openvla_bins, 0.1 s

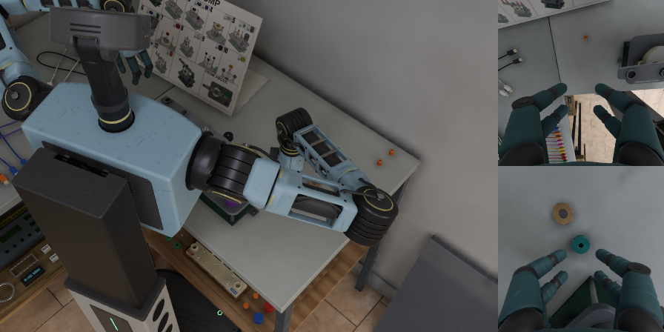R 106 36 1438, 0 59 80, -11 80 -59, 40, tips 18 -28 131, 19 28 131, -19 28 131, -19 -28 131. L -292 -243 1383, 0 59 81, 66 60 -45, 38, tips 19 27 131, 19 -27 131, -19 -27 131, -19 27 131. Base. Camera 1230, 0 -59 -81

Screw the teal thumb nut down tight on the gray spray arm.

128 131 132 128 128 128 93 128 128 128 128 128 128 128 128 128 128 128 128 128 128 128 128 128 128 88 128 128 128 128 128 128 128 128 128 128 128 128 128 128 128
